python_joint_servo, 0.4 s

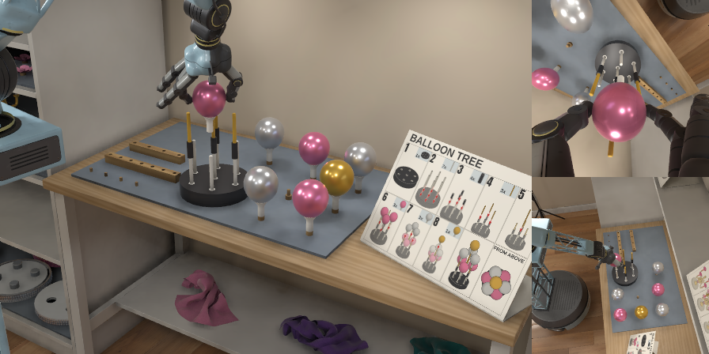R joints 60 36 55 124 -16 23 -139, 643 -47 317, 28 33 -90, -76 64 0, 83, tips 0 -57 176, 30 119 162, 0 50 178, -30 118 162. Torso joints 611. Camera -535 -1323 910, 67 61 -43, 68 -74 0
arm.servo_j([1.045, 0.620, 0.961, 2.159, -0.277, 0.393, -2.433])
arm.gripper.move(0.083)
arm.move_thumb(0.000, -0.057, 0.176)
arm.move_index(0.030, 0.119, 0.162)
arm.move_middle(0.000, 0.050, 0.178)
arm.move_ring(-0.030, 0.118, 0.162)
torso.move(0.611)

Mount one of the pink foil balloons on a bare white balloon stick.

arm.servo_j([1.010, 0.647, 0.916, 2.166, -0.303, 0.353, -2.424])
arm.gripper.move(0.079)
arm.move_thumb(0.000, -0.055, 0.176)
arm.move_index(0.030, 0.120, 0.161)
arm.move_middle(0.000, 0.047, 0.178)
arm.move_ring(-0.030, 0.117, 0.163)
